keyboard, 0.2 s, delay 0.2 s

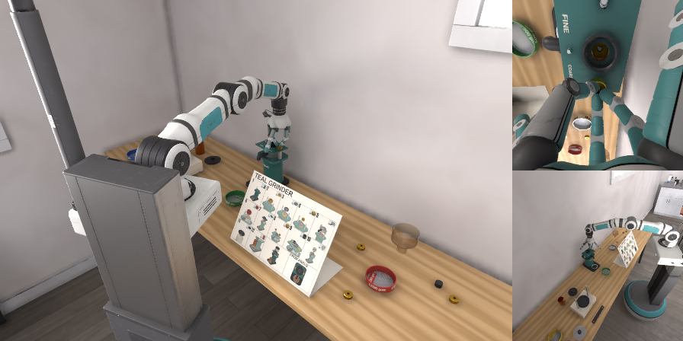R 80 742 1502, 0 100 0, 97 0 -25, 5, tips 0 -11 146, 112 -37 129, 7 8 146, -7 8 146, -113 -37 129. Base. Camera 983, -2 51 86, 100 4 0

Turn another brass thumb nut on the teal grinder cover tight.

> r3 w1 q15
